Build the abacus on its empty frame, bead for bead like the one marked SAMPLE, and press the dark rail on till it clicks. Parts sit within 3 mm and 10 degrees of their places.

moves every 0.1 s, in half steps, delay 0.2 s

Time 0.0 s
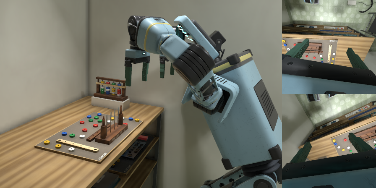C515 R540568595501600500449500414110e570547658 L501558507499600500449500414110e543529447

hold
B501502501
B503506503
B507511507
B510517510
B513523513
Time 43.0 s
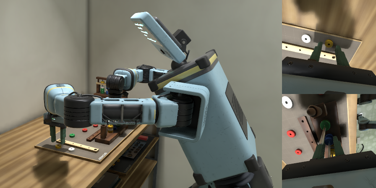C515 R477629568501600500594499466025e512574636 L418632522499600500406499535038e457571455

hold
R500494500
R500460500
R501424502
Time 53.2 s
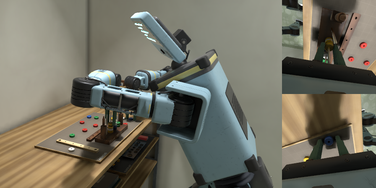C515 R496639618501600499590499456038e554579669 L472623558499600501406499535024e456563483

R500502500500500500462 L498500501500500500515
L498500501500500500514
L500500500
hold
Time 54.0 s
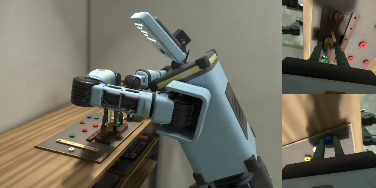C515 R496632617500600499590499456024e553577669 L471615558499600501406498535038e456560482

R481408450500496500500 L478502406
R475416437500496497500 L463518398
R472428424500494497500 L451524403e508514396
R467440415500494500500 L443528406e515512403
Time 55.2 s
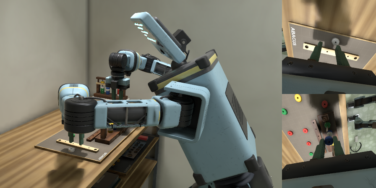C515 R477603569501600500594499465024e513559637 L436630514500600501406500534038e461570441

hold
R500500500
L500500500
R500504500 L500506500
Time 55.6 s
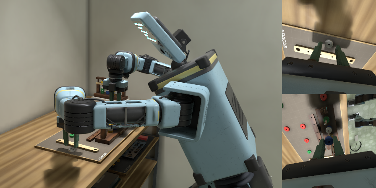C515 R477604567501600499594499465024e512560635 L434632515499600500406499535038e460571443

R500510500 L501518502
R498518501 L501524502
R498524501 L500524500
R500536500 L500516500
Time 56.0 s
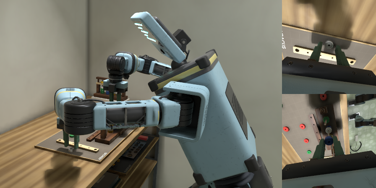C515 R476606567501600500594499465024e512561635 L434635515499600500406499534038e460572443

R500552500 L500508500
R500562500
R500564500
R500554500
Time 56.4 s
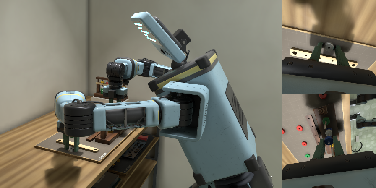C515 R476618567501600499594499465024e512567636 L434637515499600500406499534038e460573443

R500536500
R500518500
hold
hold
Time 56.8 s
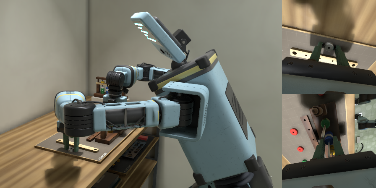C515 R477625567501600499594499465024e512572636 L434637515499600500406499534038e460573443

hold
R500498500500500500514 L500500500500500500462
hold
R500500500
hold
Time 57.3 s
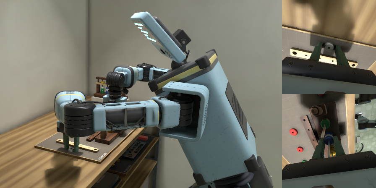C515 R477625567501600499594499465038e512572636 L434637515499600500406499534025e460573443

R500478500e501480502 L501486502e498486504
R500440500 L504462505
R498408504500502500500 L512438511
R496396511500506500500 L523428520
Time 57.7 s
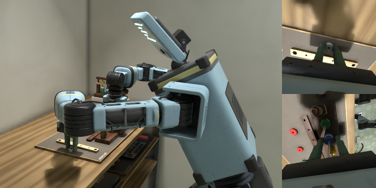C515 R476619567501600499594499465038e512568636 L434634516499600500406499534025e460571443

R482416531500514500500 L530430529
R464456562500522500500 L537434537
R448498584500528500500e522498531 L541442541e492466531
R445530589500530500500e522512531 L545446546e495464534
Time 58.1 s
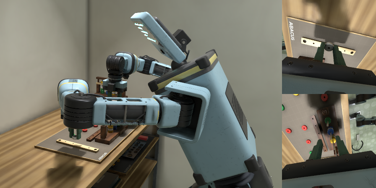C515 R474603572500600499591499459038e514560638 L440621520499600501406499534025e459565446

R447550585500528500500 L549450548
R451560581500528500500 L553454550
R451564578500528500500 L554460551
R453568577501528502500 L554466554
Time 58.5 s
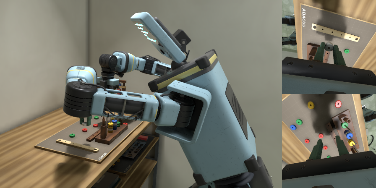C515 R461611593501600499579499438038e518565644 L451608532499600501406499535025e458558455

R453570574501528502500 L554472554
R455572573501528502500e500528500 L553478552e502476551
R460566564500526500500 L546488545
R468554549500520500500 L537500534
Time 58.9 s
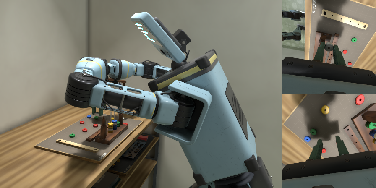C515 R452624607501600499566499425038e519572645 L461602542499600500406499534025e457553466

R478538529501512502500 L523506520
R489516512501506502500 L509506508
R498504501 L503502503
L500500500
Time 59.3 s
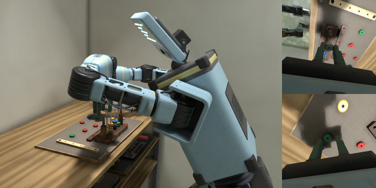C515 R446635616501600500556499417038e518576644 L468602548499600501406499534025e457553472

hold
R500506500 L500504500
R499516498 L498508501
R499524498 L498516501
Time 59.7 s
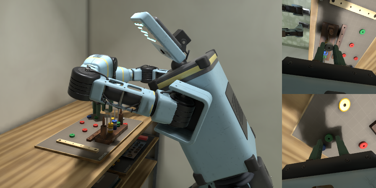C515 R447635616501600500555499417038e518576644 L468602548499600501406499535025e457553472

R499524498 L498524501
R500518500 L500540500
L500562500
L497582500501500502500e493536498
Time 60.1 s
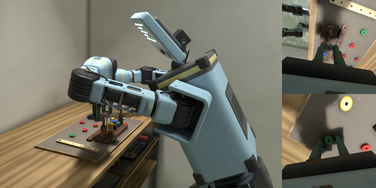C515 R446639616501600500556499417038e518578644 L468606548500600501406500535025e457556472

Re500502500 L497584500e494536500
L498568501
L498542501
L498518501
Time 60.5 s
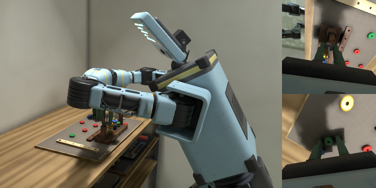C515 R447640616501600500556499417038e518579644 L468624548499600501406499535024e455563472

L497506500
hold
hold
R500500500500500500462 L498500501500500500515
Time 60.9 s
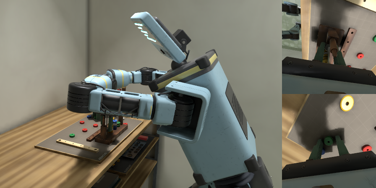C515 R447640616501600500556499417038e518579644 L468626548499600501406499535024e455565472

L498500501500500500513
hold
hold
R502496499 L500492500
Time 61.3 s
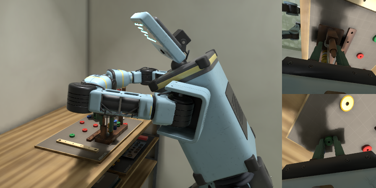C515 R447640616501600500556499417024e518579644 L468627549499600501406499535037e455565472

R509474489500494500500 L500458500
R520450477500488500500e506470510 L500420500
R534438460500480500500e508464512 L500398500
R545438448500474500500e512468514 L495400504
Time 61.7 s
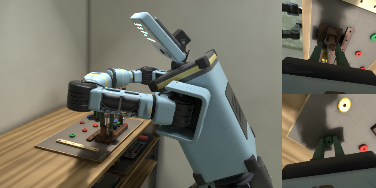C515 R449633613500600500560500420024e519576645 L468615549499600501406499535037e456561472

R550440444500472500500e508470509 L470432520
R551442443499472498500 L441472542
R553444442500472497500 L424514552e500510550
R553446439500472497500 L421544555e500522555
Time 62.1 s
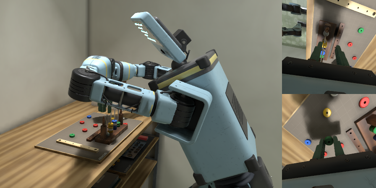C515 R460620601500600500576500435024e521569647 L460603554500600501406499535037e457554476

R553446436500472500500 L425562551
R555448438500472500500 L431572549
R555454438499472498500 L439582542
R551460440499472498500e490472485 L449586536500500503500
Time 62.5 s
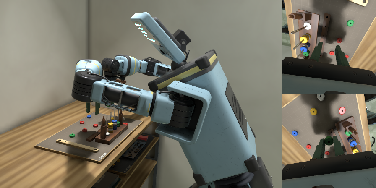C515 R472608587500600500588500452024e520564646 L444616565500600501406500535037e457561487

R545478448499478498500 L464580523
R534492463499484498500 L479566513
R519502479 L491540505
R505500493500498500500
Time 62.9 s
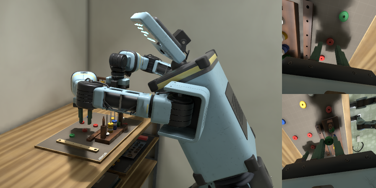C515 R480604578501600499594499465024e519560644 L438632569500600500406500534037e458570495

hold
R500500500 L500502500
hold
hold
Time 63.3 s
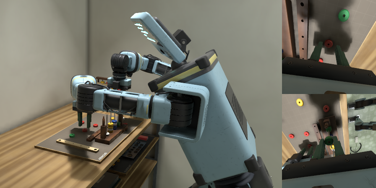C515 R480604577501600499594499465024e518560643 L438632569499600500406499535037e458571495

R498506501 L501512502
R498514501 L501524502e501504504
R498522501 L501528502
R500530500 L500522500
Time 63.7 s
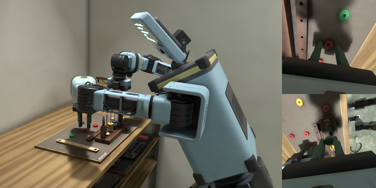C515 R480606577501600499594499465024e518561643 L438635570499600500406499535037e458572495

R500550500
R500570500 L500504500
R498578501
R500574500
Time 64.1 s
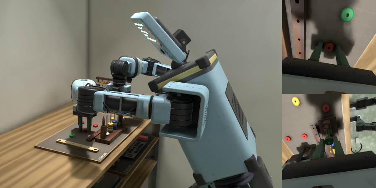C515 R480618577501600499594499465024e518567644 L438638570499600500406499535037e458573496

R499552498
R499528498e499508498
R500510500
hold
